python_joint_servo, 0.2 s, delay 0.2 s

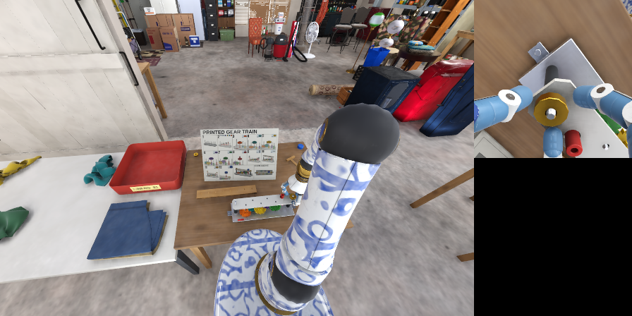R joints 23 18 -6 131 4 32 -143, 358 -158 117, 0 0 -100, -36 93 0, 40, tips 0 -28 147, 24 14 147, -24 14 147. Torso joints 595. Base. Camera 20 142 779, 67 -8 -73, -11 -99 0
arm.servo_j([0.400, 0.309, -0.100, 2.282, 0.065, 0.553, -2.490])
arm.gripper.move(0.040)
arm.move_thumb(0.000, -0.028, 0.147)
arm.move_index(0.024, 0.014, 0.147)
arm.move_middle(-0.024, 0.014, 0.147)
torso.move(0.595)
base.move(0.000, 0.000, 0.000)

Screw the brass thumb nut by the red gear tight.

arm.servo_j([0.400, 0.308, -0.102, 2.284, 0.067, 0.551, -2.486])
arm.gripper.move(0.033)
arm.move_thumb(0.000, -0.024, 0.147)
arm.move_index(0.020, 0.012, 0.147)
arm.move_middle(-0.021, 0.012, 0.147)
